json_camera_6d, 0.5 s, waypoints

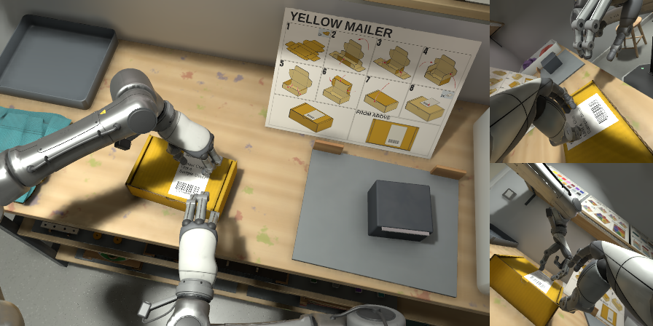R -89 110 871, 6 -36 93, 7 -93 -37, 64, tips 12 11 134, 26 91 135, 7 91 135, -11 44 71. L -112 3 973, -2 44 90, -96 -26 11, 37, tips 14 -24 133, 25 -78 135, 7 -78 135, -11 -43 70. Base. Camera 969, 2 -44 -90
{"right": {"position": [-0.089, 0.110, 0.871], "rotation": [-0.996, -0.085, 0.033, 0.067, -0.928, -0.365], "gripper": 0.064, "thumb": [0.012, 0.011, 0.134], "index": [0.026, 0.091, 0.135], "middle": [0.007, 0.091, 0.135], "ring": [-0.011, 0.044, 0.071]}, "left": {"position": [-0.112, 0.003, 0.973], "rotation": [-0.284, 0.859, -0.425, -0.959, -0.264, 0.107], "gripper": 0.037, "thumb": [0.014, -0.024, 0.133], "index": [0.025, -0.078, 0.135], "middle": [0.007, -0.078, 0.135], "ring": [-0.011, -0.043, 0.070]}, "base": [0.000, 0.000, 0.000]}

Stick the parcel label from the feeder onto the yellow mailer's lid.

{"right": {"position": [-0.063, 0.120, 0.852], "rotation": [-0.999, -0.029, 0.014, 0.024, -0.950, -0.311], "gripper": 0.075, "thumb": [0.011, 0.005, 0.134], "index": [0.026, 0.096, 0.135], "middle": [0.007, 0.096, 0.135], "ring": [-0.011, 0.044, 0.071]}, "left": {"position": [-0.114, 0.012, 0.974], "rotation": [-0.291, 0.857, -0.426, -0.957, -0.269, 0.113], "gripper": 0.038, "thumb": [0.014, -0.023, 0.134], "index": [0.025, -0.078, 0.135], "middle": [0.007, -0.078, 0.135], "ring": [-0.011, -0.043, 0.072]}, "base": [0.000, 0.000, 0.000]}
